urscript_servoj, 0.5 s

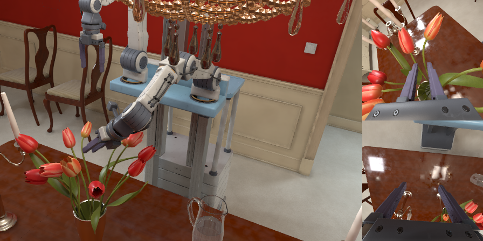R joints 6 -9 117 0 71 -6, 551 -215 577, 0 0 -100, 0 100 0, 80. L joints 0 61 51 47 76 48, 860 9 425, -3 -71 -71, -90 33 -29, 22. Torso joints 909. Camera 1561 586 1000, -83 -32 -45, -40 91 9
servoj([0.1112, -0.1517, 2.0466, -0.0001, 1.2465, -0.1110]) # right
rq_move(0) # right
servoj([-0.0068, 1.0711, 0.8932, 0.8181, 1.3253, 0.8326]) # left
rq_move(185) # left
set_torso([0.909])

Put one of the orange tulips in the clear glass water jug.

servoj([-0.0461, 1.0810, 0.9532, 0.8421, 1.2517, 0.8040]) # left
rq_move(206) # left
